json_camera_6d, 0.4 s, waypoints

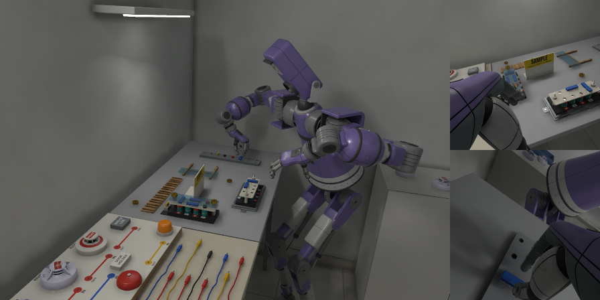R 87 18 2034, -5 94 35, 95 15 -26, 9, tips 15 30 125, 16 65 126, 6 43 74, -10 40 66. L 231 83 1314, 6 71 70, 97 14 -22, 96, tips 15 12 123, 21 -106 124, 4 -106 125, -13 -107 122. Base. Camera 1582, 5 -94 -35
{"right": {"position": [0.087, 0.018, 2.034], "rotation": [0.295, -0.316, 0.902, 0.954, 0.147, -0.260], "gripper": 0.009, "thumb": [0.015, 0.030, 0.125], "index": [0.016, 0.065, 0.126], "middle": [0.006, 0.043, 0.074], "ring": [-0.010, 0.040, 0.066]}, "left": {"position": [0.231, 0.083, 1.314], "rotation": [0.253, -0.688, 0.680, 0.966, 0.137, -0.221], "gripper": 0.096, "thumb": [0.015, 0.012, 0.123], "index": [0.021, -0.106, 0.124], "middle": [0.004, -0.106, 0.125], "ring": [-0.013, -0.107, 0.122]}, "base": [0.000, 0.000, 0.000]}

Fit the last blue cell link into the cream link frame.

{"right": {"position": [0.085, 0.036, 2.041], "rotation": [0.294, -0.317, 0.902, 0.954, 0.147, -0.260], "gripper": 0.011, "thumb": [0.015, 0.028, 0.125], "index": [0.015, 0.065, 0.126], "middle": [0.006, 0.043, 0.074], "ring": [-0.010, 0.040, 0.065]}, "left": {"position": [0.232, 0.082, 1.314], "rotation": [0.253, -0.688, 0.680, 0.966, 0.137, -0.221], "gripper": 0.096, "thumb": [0.015, 0.012, 0.123], "index": [0.021, -0.106, 0.124], "middle": [0.004, -0.106, 0.125], "ring": [-0.013, -0.107, 0.122]}, "base": [0.000, 0.000, 0.000]}
